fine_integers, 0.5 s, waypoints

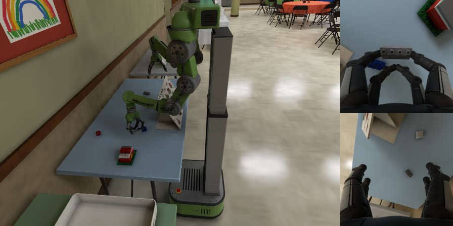R 360 -487 1042, 0 0 -100, 90 43 0, 126, tips 18 -74 147, 18 74 147, -18 74 147, -18 -74 147. L 425 96 849, 0 0 -100, 75 67 0, 57, tips 18 35 146, 18 -38 146, -18 -5 147, -18 5 147. Base. Camera 0 1152 1680, 14 -83 -54, -99 -13 -6
35989,-48739,104236,-16701,-26599,-31,12610,1842,-7385,14667,1842,7366,14673,-1842,7367,14672,-1842,-7367,14672,42544,9602,84942,12824,28624,-47,5703,1823,3518,14614,1842,-3785,14609,-1842,-487,14650,-1842,451,14681,0,0,0

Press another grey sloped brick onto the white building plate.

35976,-48712,104252,-16706,-26606,-17,12610,1842,-7381,14668,1842,7362,14675,-1842,7362,14674,-1843,-7362,14674,42937,16702,86036,222,31398,-84,4210,1826,931,13855,1842,-64,13421,-1842,2926,12283,-1842,-3106,12178,-2,13,1
